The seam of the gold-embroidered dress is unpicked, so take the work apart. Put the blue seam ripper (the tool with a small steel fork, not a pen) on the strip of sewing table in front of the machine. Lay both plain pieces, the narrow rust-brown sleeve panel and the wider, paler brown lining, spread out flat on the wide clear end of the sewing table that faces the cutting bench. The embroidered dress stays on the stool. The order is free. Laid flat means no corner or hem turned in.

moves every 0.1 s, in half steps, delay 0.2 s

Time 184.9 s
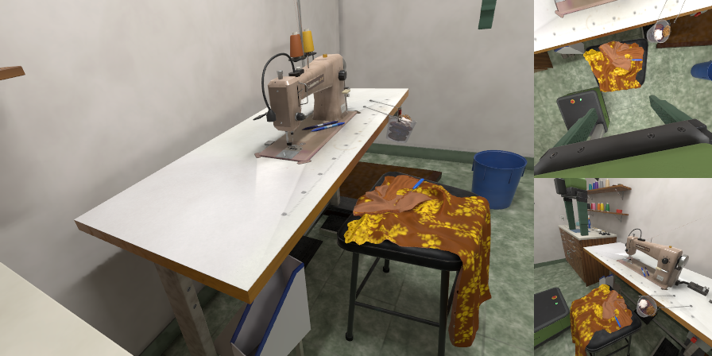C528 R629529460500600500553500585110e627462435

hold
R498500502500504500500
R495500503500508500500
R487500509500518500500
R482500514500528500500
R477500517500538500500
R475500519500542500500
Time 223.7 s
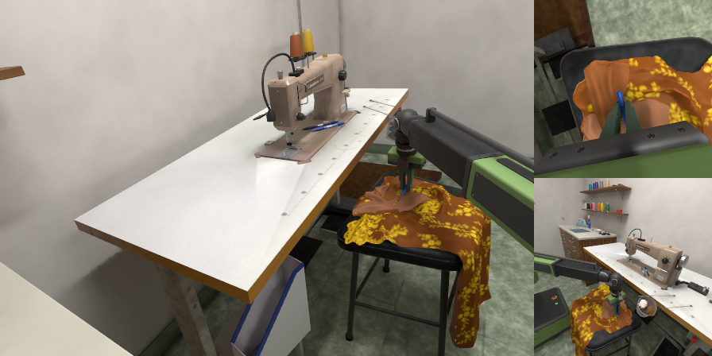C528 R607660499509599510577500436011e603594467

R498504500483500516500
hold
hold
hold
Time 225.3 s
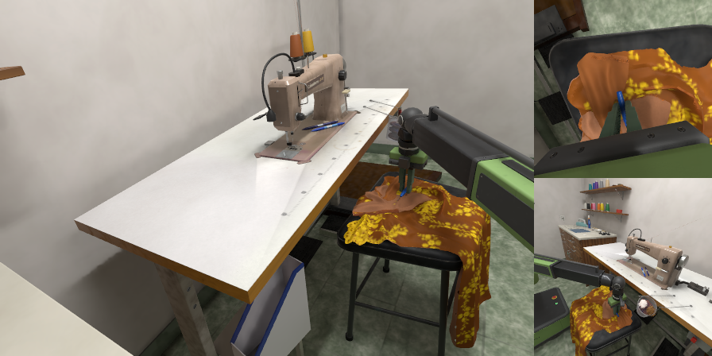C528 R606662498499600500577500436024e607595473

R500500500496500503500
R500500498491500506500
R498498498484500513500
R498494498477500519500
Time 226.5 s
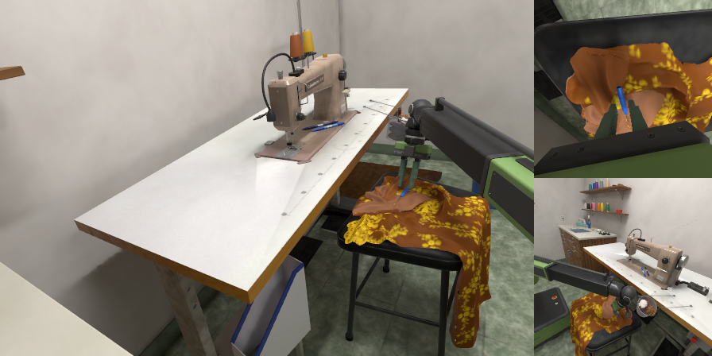C528 R605657497476592470577500436024e620595491

hold
hold
hold
R502504500506502501500
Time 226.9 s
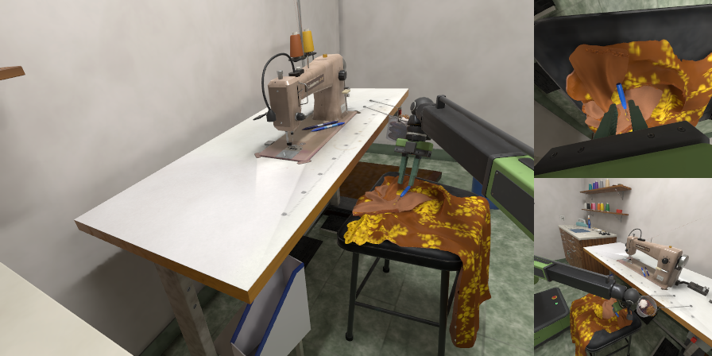C528 R605655497471589465577500436024e623595496

R502506500511502504500
R502506498511502504500
hold
hold
hold
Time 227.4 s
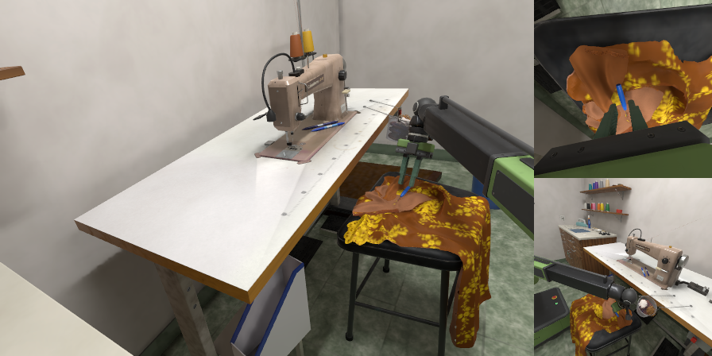C528 R605656497469590470576504436024e625595492

hold
R500508500e498508500
R500518500e498518500
R500526500e498526500
R500522500e498522500
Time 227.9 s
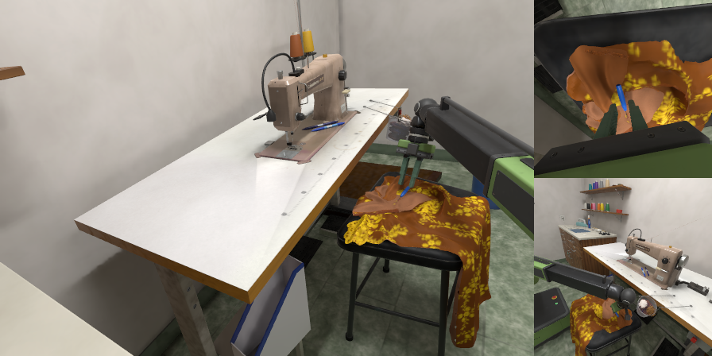C528 R605657497469590470576505436024e625596492

hold
hold
hold
hold
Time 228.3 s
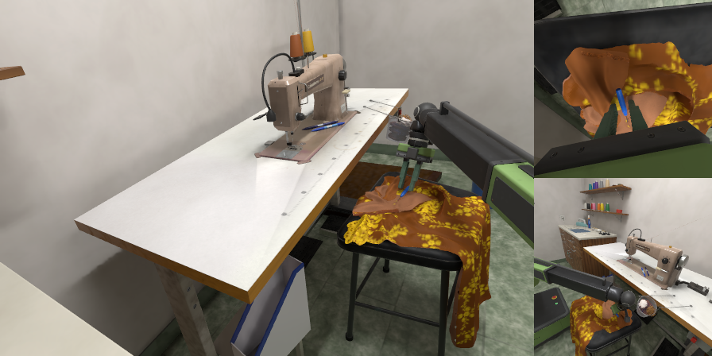C528 R605660497469590470576505436024e625599492

hold
R500502500
R500504500
R500506500
R500508500
R500510500
R500512502
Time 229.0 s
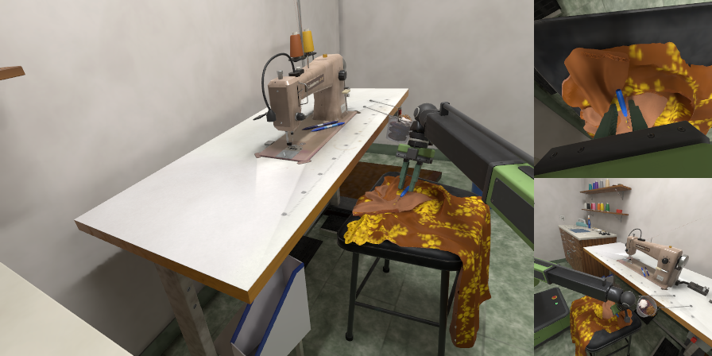C528 R605661497469590470576505436024e625600492

R498512502
R498510500
R500500500e500498498
hold
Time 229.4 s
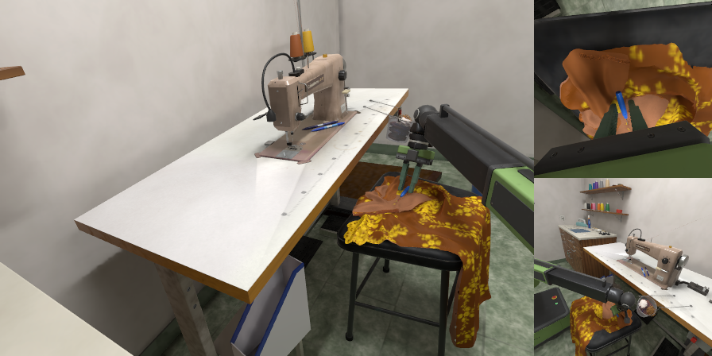C528 R606662497469590470576504436024e625602493

hold
hold
hold
hold
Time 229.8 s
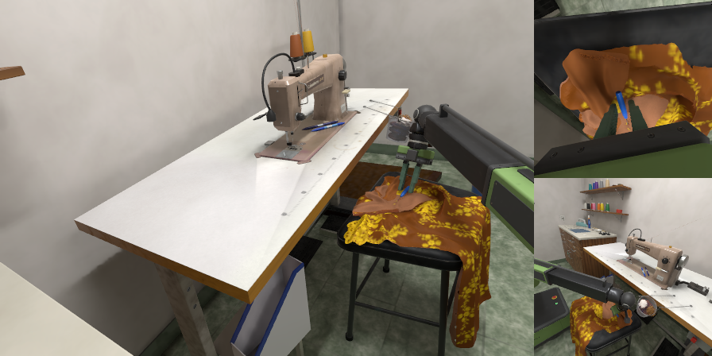C528 R606662497470590470576504435024e624601492

R500498500
hold
R500496500
hold
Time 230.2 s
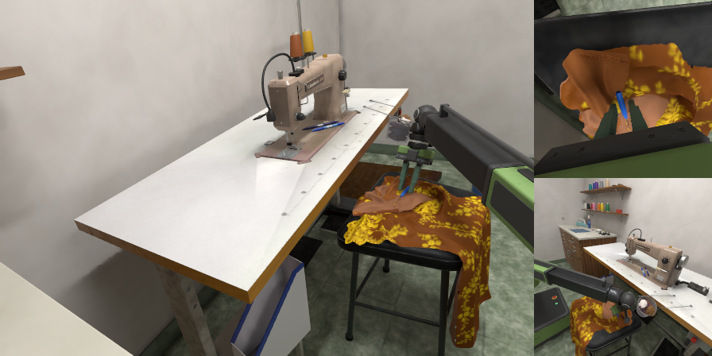C528 R606662497469590470576504436024e625601492

hold
hold
hold
R500500500500500500476
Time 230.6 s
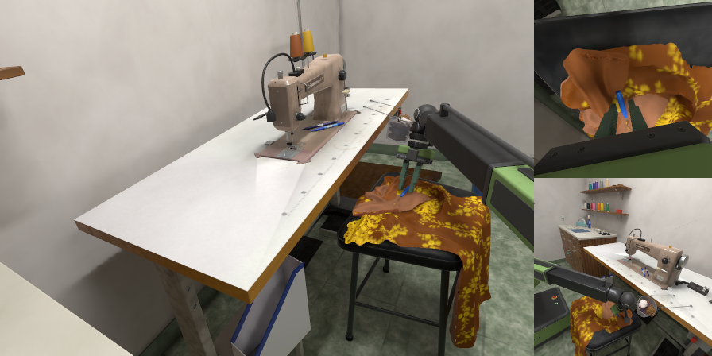C528 R606661497469590470576505436024e625601492

hold
hold
hold
hold
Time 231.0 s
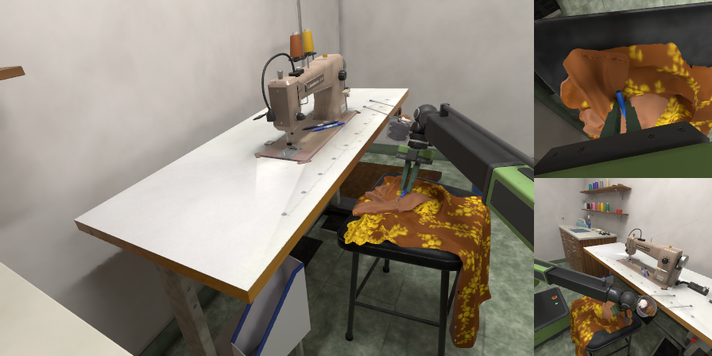C528 R606661497469590470576505436011e625601492

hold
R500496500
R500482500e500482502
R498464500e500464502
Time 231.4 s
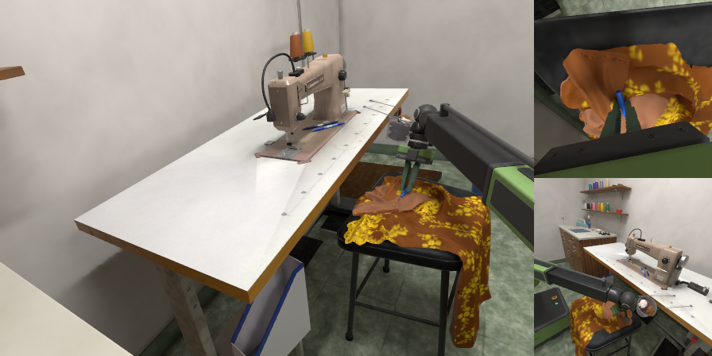C528 R606661497469590470576505436011e625601492

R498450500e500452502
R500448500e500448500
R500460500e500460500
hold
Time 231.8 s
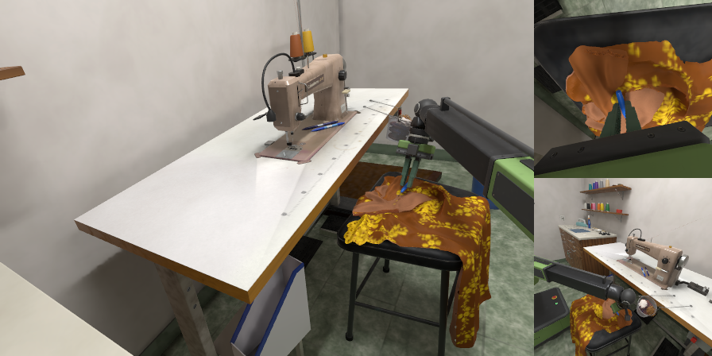C528 R605654497469590470576505436012e625594492

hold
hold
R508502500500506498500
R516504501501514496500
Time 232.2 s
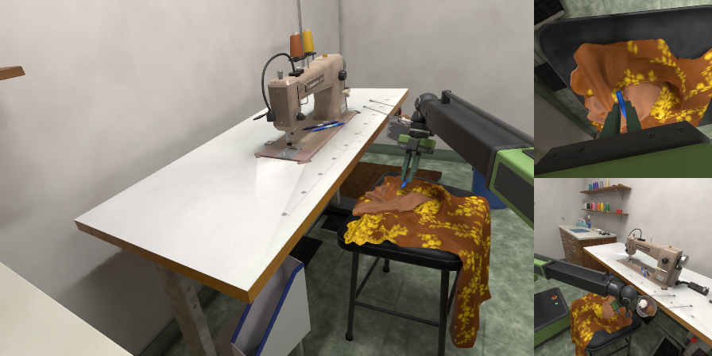C528 R605652497469590470576505436012e625591492

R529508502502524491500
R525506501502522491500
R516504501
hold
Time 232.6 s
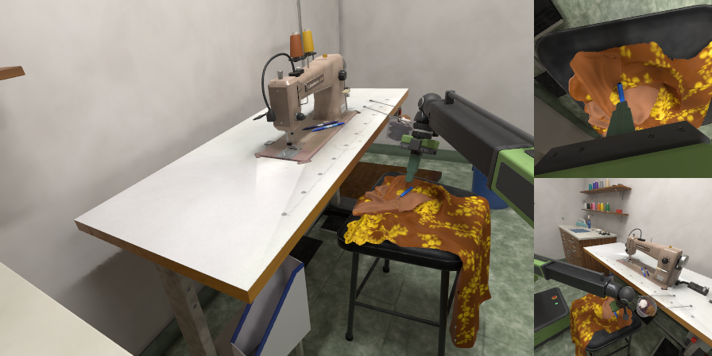C528 R609653497470592474569503428000e627591490

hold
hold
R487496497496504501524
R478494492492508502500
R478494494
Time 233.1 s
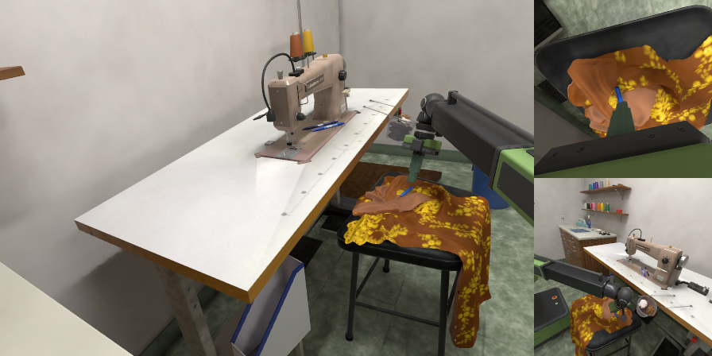C528 R610653497470592475568502426000e628591489

hold
R496498499
hold
hold
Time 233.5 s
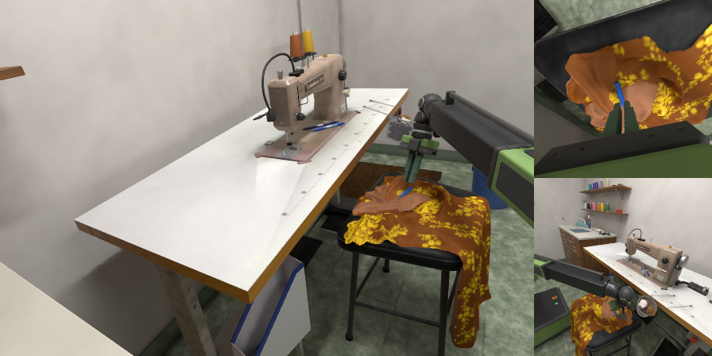C528 R607652496469591473565500424022e626591490

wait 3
R500504500
R500516500e500518502
R500532500e500534502
R500542500e500542502
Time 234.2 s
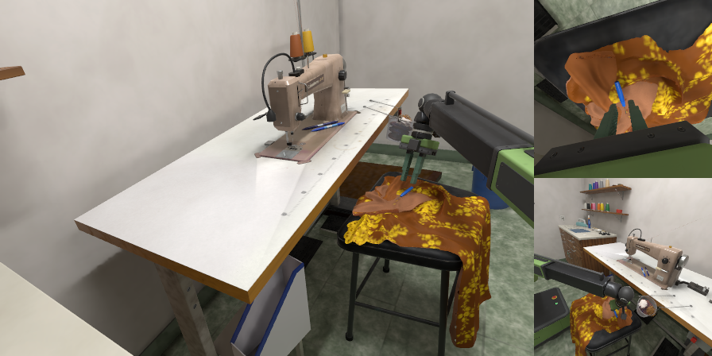C528 R607652496468591473565500424024e626592489

R500538500e500538502
hold
hold
hold
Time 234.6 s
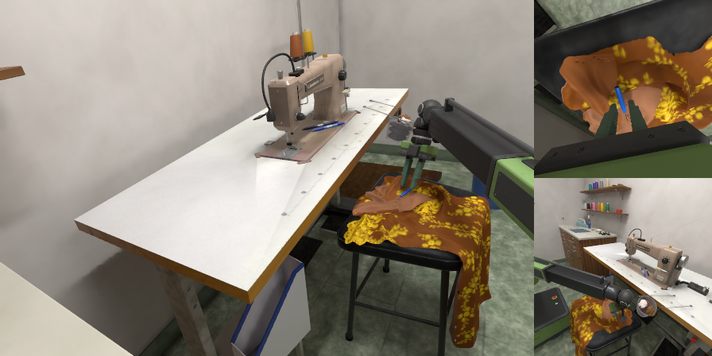C528 R607658496468591473565500424024e626597489

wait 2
R500502500
R500504500
R500506500
R498508500
R498508500
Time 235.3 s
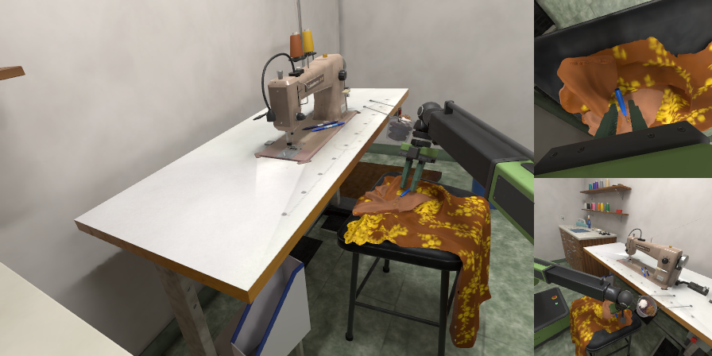C528 R607659496468591473565500424024e626599489

R500510500e500512502
R500512500e502512502
R500512500e502514502
R500512500e502512502
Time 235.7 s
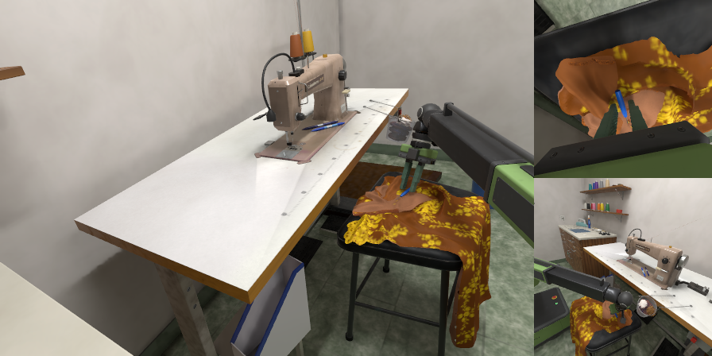C528 R607661496468591473565500424024e626600489

R500510500e502512502
R500500500e500498500
hold
hold
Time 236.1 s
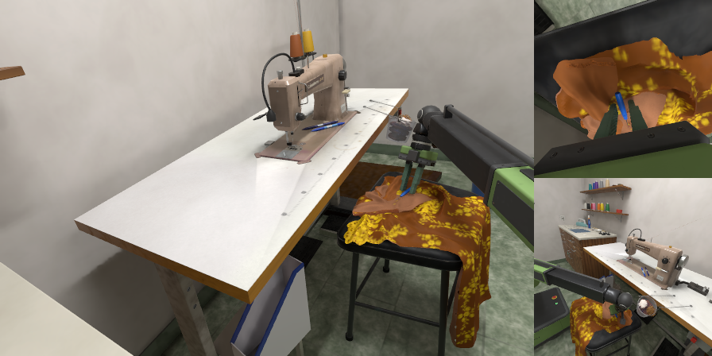C528 R607662496468591473565500424024e626602490

hold
hold
hold
hold
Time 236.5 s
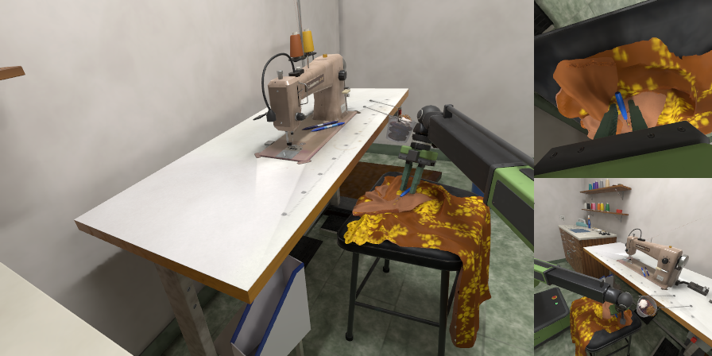C528 R607662496468591473565500424024e626601490

R500498500
hold
hold
hold
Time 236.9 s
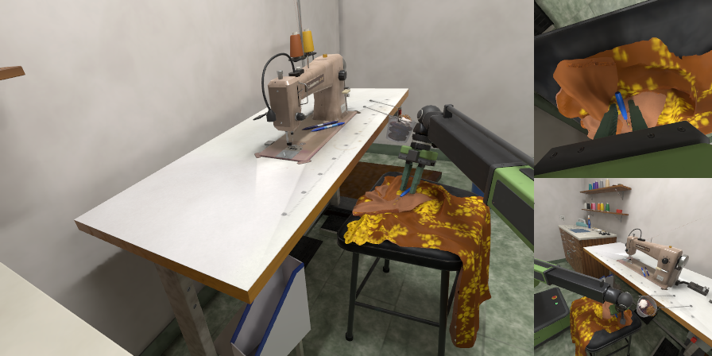C528 R607662496468591473565500424024e626601489

R500500500500500500476
hold
hold
hold
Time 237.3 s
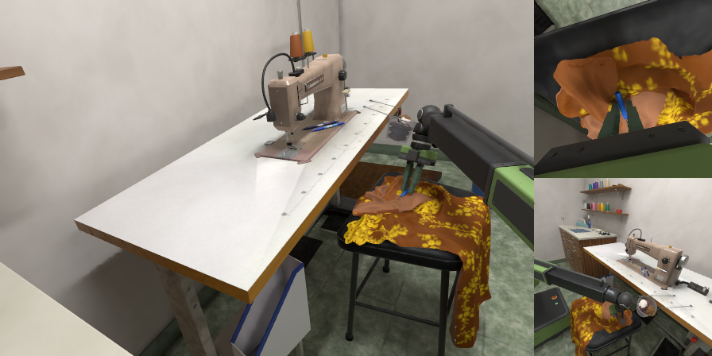C528 R607662496468591473565500424011e626601489

hold
hold
R500496500
R500482500e500484500
R500466500e500466500
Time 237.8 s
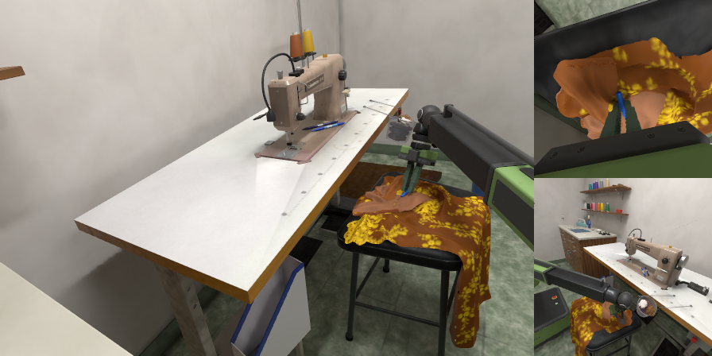C528 R607662496469591473565500424011e626601489

R500452500e500454500
R500450500e500452500
R498462500e500462500
hold
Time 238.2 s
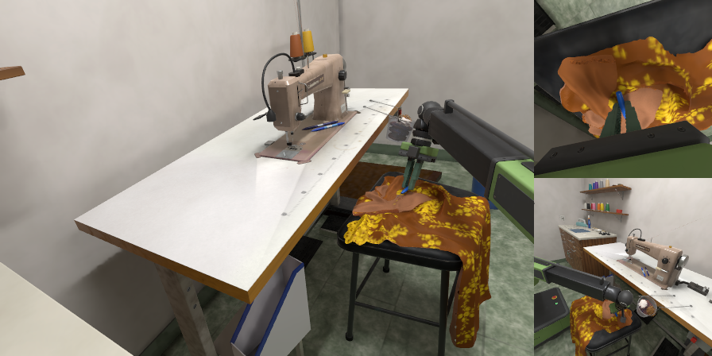C528 R607656496468591473565500424011e626594489

hold
R500500500
hold
hold
